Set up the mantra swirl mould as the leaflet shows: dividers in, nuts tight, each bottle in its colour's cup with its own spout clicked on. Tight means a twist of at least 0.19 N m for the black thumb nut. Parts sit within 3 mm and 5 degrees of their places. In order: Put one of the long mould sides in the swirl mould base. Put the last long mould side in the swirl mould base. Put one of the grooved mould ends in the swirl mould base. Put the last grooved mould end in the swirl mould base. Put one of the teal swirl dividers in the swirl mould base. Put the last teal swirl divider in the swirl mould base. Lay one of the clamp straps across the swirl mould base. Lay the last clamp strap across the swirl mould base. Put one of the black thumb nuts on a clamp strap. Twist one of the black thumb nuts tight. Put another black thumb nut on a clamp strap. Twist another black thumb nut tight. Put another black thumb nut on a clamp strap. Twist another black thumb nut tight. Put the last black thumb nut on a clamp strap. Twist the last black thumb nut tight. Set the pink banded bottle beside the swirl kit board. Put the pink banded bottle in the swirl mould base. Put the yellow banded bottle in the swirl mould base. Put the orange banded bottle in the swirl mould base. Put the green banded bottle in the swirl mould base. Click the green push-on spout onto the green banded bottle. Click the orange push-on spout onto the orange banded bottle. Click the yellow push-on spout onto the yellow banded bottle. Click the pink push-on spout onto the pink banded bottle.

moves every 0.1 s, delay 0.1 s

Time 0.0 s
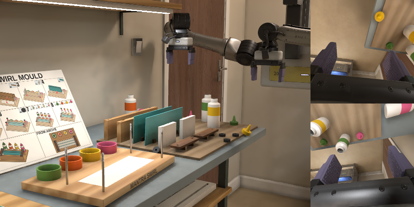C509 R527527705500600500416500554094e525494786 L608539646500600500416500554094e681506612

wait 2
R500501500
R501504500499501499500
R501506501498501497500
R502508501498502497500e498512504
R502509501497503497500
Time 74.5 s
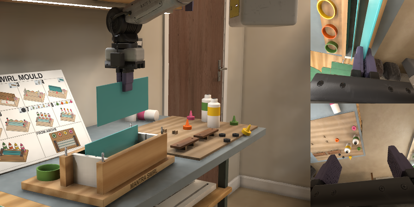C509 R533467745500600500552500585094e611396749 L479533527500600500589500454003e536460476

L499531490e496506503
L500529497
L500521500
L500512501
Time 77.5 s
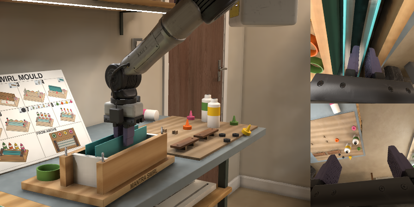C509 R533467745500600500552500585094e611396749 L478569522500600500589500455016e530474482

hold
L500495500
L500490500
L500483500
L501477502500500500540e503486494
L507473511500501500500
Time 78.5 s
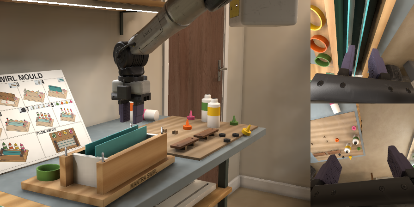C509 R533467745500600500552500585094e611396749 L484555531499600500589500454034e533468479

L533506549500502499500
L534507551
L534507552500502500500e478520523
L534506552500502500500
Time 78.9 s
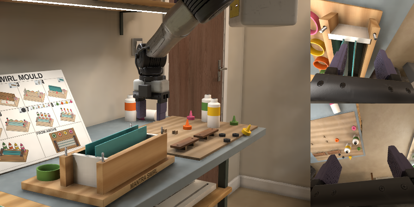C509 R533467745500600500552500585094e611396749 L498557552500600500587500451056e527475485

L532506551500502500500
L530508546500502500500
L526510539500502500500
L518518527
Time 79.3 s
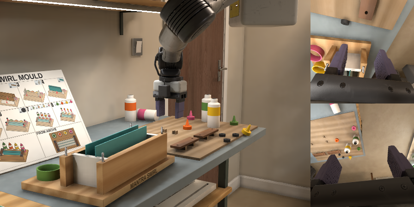C509 R533467745500600500552500585094e611396749 L513560574500600499586500449056e518486498

L511526516
L505521506
L501511501
L499504499
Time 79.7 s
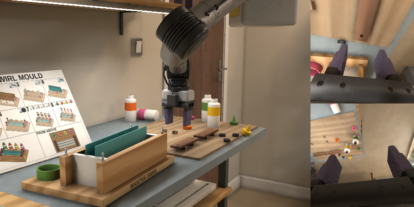C509 R533467745500600500552500585094e611396749 L518569583500600499585500448056e516495506

hold
hold
L502510504
L503522507500501500500
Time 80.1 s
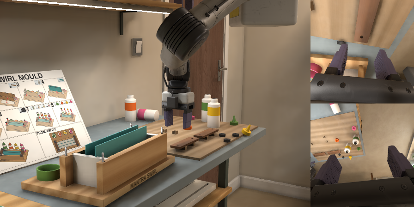C509 R533467745500600500552500585094e611396749 L518570582500600500585500448056e516495506

L505530510
L505532510500501500500
L503527507
L501520502e501507507
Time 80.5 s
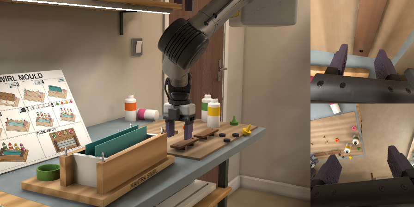C509 R533467745500600500552500585094e611396749 L520582586500600499585500447056e517502512

L500510499
L500503500
hold
L500500500500500500473
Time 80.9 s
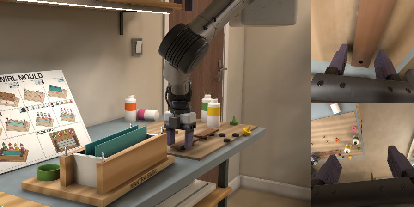C509 R533467745500600500552500585094e611396749 L520587587500600500585500447056e518504514

hold
hold
hold
hold
hold
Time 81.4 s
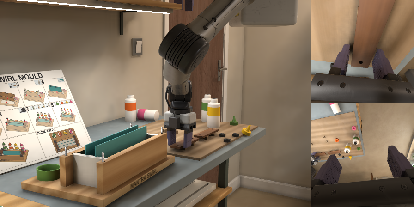C509 R533467745500600500552500585094e611396749 L520587587500600500584500447043e518504514

hold
hold
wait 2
L500495500
L499487499500499500500
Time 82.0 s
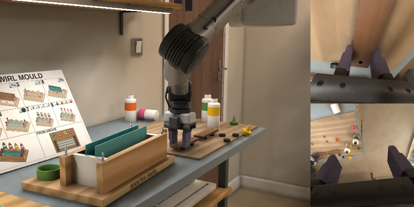C509 R533467745500600500552500585094e611396749 L520587587500600500584500447037e518504514

L495473492500495500500
L491463485500489500500
L489469482500479500500
L490480483500470500500
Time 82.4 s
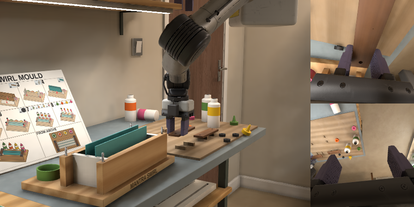C509 R533467745500600500552500585094e611396749 L517575582499600500591500458037e518499508

L491484482500465500500
L488483479500465500500e513490479
L486482477500465500500e512486478
L486481476500465500500
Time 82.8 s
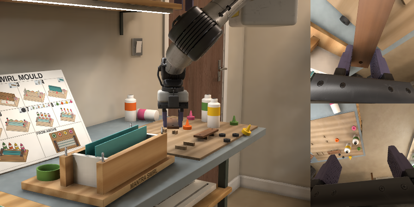C509 R533467745500600500552500585094e611396749 L513567574500600500600500508037e523495499

L486481476500465500500
L486481476500466500500
L487483478500466500500
L488485479500466500500
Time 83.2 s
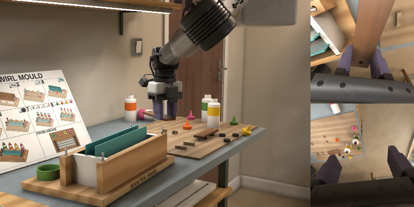C509 R533467745500600500552500585094e611396749 L507560565500600500585500552037e529489490

L489487480500467500500
L489491481500471500500
L492506486500483500500
L495519492500494500500
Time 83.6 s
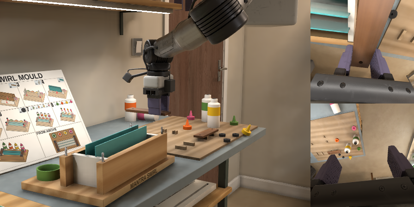C509 R533467745500600500552500585094e611396749 L502554555500600500547500588037e535485484

L498519498e498504503
L499511500
L500504499
hold
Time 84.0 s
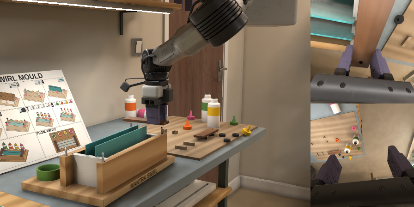C509 R533467745500600500552500585094e611396749 L501561554500600500546500589037e535486485

L500500500
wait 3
L500504500
L501507500
L501508500
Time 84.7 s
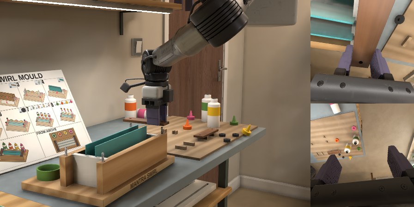C509 R533467745500600500552500585094e611396749 L501561554500600500546500589037e535487485

L500507500
L500505500
hold
hold
